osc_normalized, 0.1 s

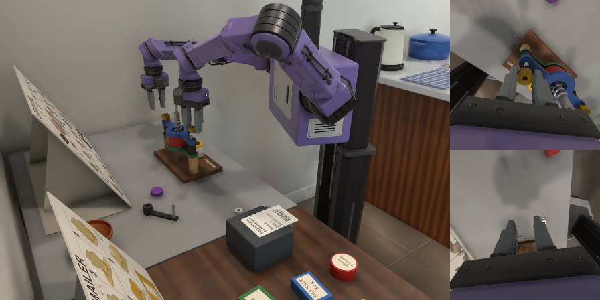R 540 -260 133, 0 0 -100, -92 -39 1, 32. L 428 71 169, 1 -1 -100, 80 -60 1, 29. Base. Camera 489 1142 613, -13 -89 -44, -99 16 -2

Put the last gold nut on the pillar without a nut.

[0.000, 0.000, 0.000, 0.000, 0.000, 0.000, 0.32, 0.007, 0.008, 0.002, 0.000, 0.000, 0.000, 0.99, 0.000, 0.000, 0.000]
